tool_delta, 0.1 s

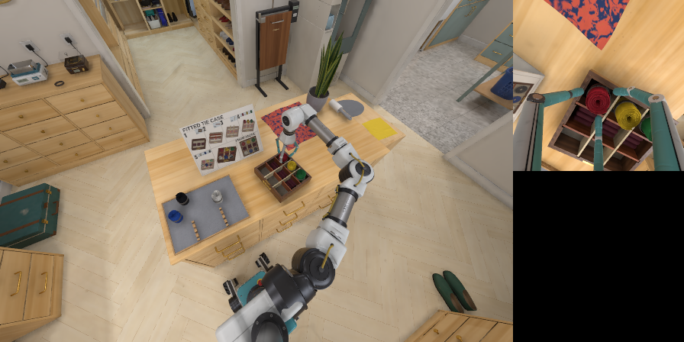R 158 846 618, 0 100 0, 60 0 -80, 67, tips 0 -40 200, 34 20 200, -34 20 200. Camera 920, 0 85 52, 100 0 0

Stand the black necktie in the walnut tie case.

R494499476500500500501t500500500i501500499m500500500
